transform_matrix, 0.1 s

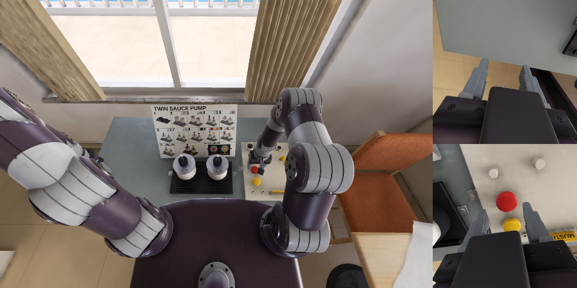R 375 -199 67, -1 0 -100, 0 -100 0, 58. L 275 466 215, -1 -1 -100, 2 -100 1, 54. Base. Head 0 58. Camera 12 1 865, 53 0 -85, 0 -100 0
right matrix: 1.000 0.002 -0.006 0.375 0.002 -1.000 0.000 -0.199 -0.006 0.000 -1.000 0.067; gripper: 0.058
left matrix: 1.000 0.024 -0.006 0.275 0.024 -1.000 -0.011 0.466 -0.006 0.011 -1.000 0.215; gripper: 0.054
base: 0.000 0.000 0.000
head: 0.001 1.014

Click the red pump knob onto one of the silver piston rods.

right matrix: 1.000 0.002 0.000 0.376 0.002 -1.000 -0.007 -0.206 0.000 0.007 -1.000 0.059
left matrix: 1.000 0.024 -0.005 0.274 0.024 -1.000 -0.011 0.467 -0.006 0.011 -1.000 0.214
